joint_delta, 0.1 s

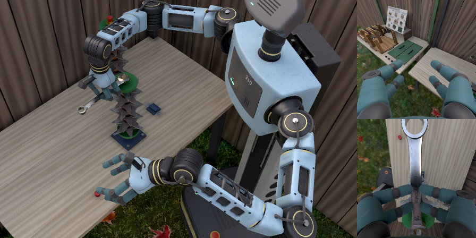R joints 81 41 -70 87 82 -104 105, 529 -206 357, 0 0 -100, 49 -87 0, 9, tips 19 -13 107, 19 12 107, -19 13 107, -19 -13 107. L joints 69 63 -48 110 71 -57 109, 606 217 520, 78 -38 -50, -44 -90 0, 54, tips 19 35 131, 19 -35 131, -19 -35 131, -19 35 131. Torso joints 749. Base. Camera 656 730 1429, -25 -56 -79, -94 34 5

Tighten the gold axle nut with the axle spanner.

R500501501502501498503491t500506495i500490491m500487489r500513489 L500501500501500500501499i500500500m500500500r500500500 B500500500
